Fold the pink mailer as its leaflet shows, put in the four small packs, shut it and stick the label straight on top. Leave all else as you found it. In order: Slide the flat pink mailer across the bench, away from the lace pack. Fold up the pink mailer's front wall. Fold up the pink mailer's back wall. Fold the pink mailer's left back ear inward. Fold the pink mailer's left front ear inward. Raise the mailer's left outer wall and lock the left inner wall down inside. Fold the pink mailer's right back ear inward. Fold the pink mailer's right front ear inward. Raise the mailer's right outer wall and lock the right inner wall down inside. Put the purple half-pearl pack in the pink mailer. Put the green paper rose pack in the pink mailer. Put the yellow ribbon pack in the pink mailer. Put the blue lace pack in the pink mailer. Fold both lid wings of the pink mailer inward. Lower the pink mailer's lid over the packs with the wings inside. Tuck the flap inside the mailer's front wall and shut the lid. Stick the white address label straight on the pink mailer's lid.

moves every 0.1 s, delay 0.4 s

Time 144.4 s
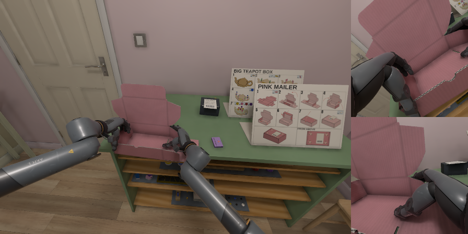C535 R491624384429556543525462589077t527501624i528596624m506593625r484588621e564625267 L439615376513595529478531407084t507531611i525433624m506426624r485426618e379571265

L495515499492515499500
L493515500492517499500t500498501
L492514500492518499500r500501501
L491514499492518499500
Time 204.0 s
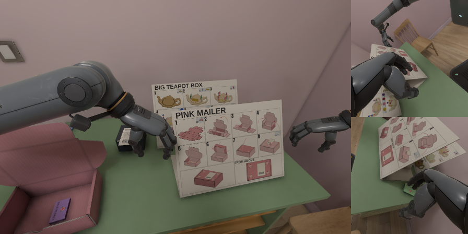C535 R627605354499600500410499544069t517504623i527589624m506589625r484590621e624554261 L484576316500600500400500498050t517486623i527420625m506419624r484420621e384545274

R472519517500495500500
R483512509
R495504502
R500500499
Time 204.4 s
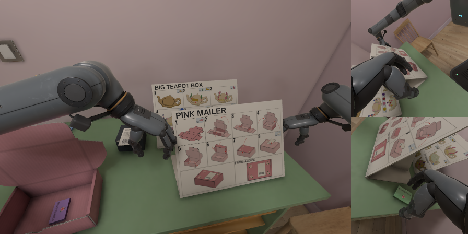C535 R617612367499600500405499532069t517504623i527589624m506589625r484590621e615563278 L484577316500600500400500498050t517486623i527420625m506419624r484420621e385545274

hold
hold
R500500500
R501505499t500506500i499494500m500495500r500495500
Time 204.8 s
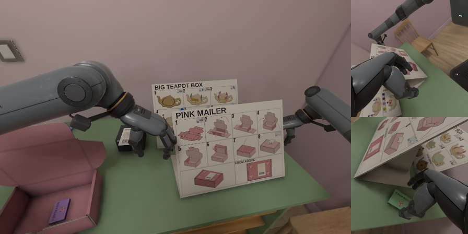C535 R611617370499600500404499529069t517504623i527589624m506589625r484590621e612566283 L484577316500600499400500498050t517486623i527420625m506419624r484420621e385545274

R502515499500501500500
R502521499t500506500i499494500m500495500r500495500
R502521500t500505500i499494500m500495500r500495500e498504500
R501516500t500504500i499494500m500495500r500495500
